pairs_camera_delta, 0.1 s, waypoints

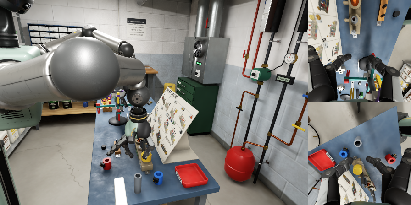R -60 195 656, -4 94 35, -100 -6 7, 32, tips 0 -26 145, 23 103 129, 0 24 147, -23 100 132. L -133 11 1023, -6 93 35, -97 3 -24, 41, tips 0 30 145, 23 -102 129, 0 -28 147, -23 -102 129. Base. Camera 564, 5 -94 -35

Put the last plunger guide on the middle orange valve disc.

R: position x=-1 y=-1 z=+1 rotation rx=+0.0 ry=-0.3 rz=+0.2 grip=+1 thumb thumb_x=+0 thumb_y=+0 thumb_z=+0 index index_x=+0 index_y=+0 index_z=+0 middle middle_x=+0 middle_y=+0 middle_z=-1 ring ring_x=+0 ring_y=+3 ring_z=-3 | L: position x=+0 y=-1 z=+0 grip=+1 thumb thumb_x=+0 thumb_y=+0 thumb_z=+0 index index_x=+0 index_y=+1 index_z=+0 middle middle_x=+0 middle_y=+0 middle_z=+0 ring ring_x=+0 ring_y=-1 ring_z=+0 | base forward=+0 left=+1 turn_left=+0.0
